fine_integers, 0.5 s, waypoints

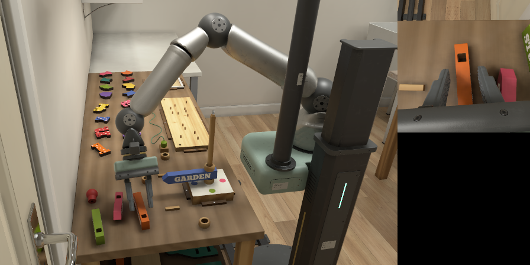R -137 566 40, -59 -7 -81, -11 99 0, 38. Base. Camera -915 607 679, 86 -21 -48, -21 -98 4
-13661,56629,3989,1324,-25074,473,3829,0,0,0

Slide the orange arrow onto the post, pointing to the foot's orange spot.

-14967,56385,1754,1316,-25081,457,3829,-4,2,0
